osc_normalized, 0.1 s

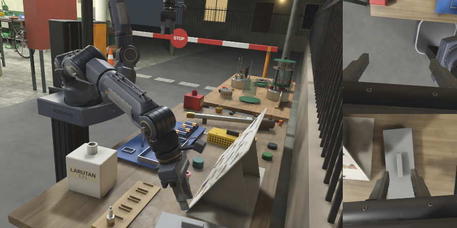R 698 -480 128, 40 6 -91, 17 -99 0, 38. L 161 466 471, 0 0 -100, 0 -100 0, 110. Base. Camera 891 -1065 592, -37 86 -35, 90 42 7

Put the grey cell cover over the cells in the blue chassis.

[0.000, -0.003, -0.002, 0.000, 0.000, 0.000, 0.31, 0.000, -0.004, 0.001, 0.000, 0.000, 0.000, -1.00, 0.040, -0.088, 0.000]
